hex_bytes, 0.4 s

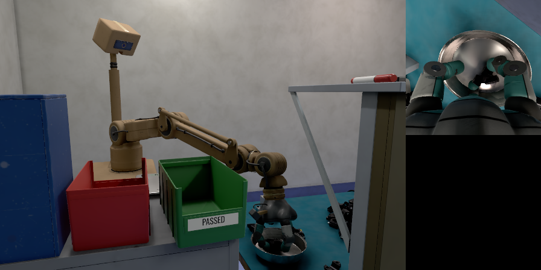R 208 415 718, 7 95 -29, -22 30 93, 48, tips 0 -29 117, 32 19 119, -32 18 119. Camera 453, 0 15 99, 100 1 0

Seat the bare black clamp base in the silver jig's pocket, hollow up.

7FF801800800800800C6D80080980D7FC7F17FB8127F07FB
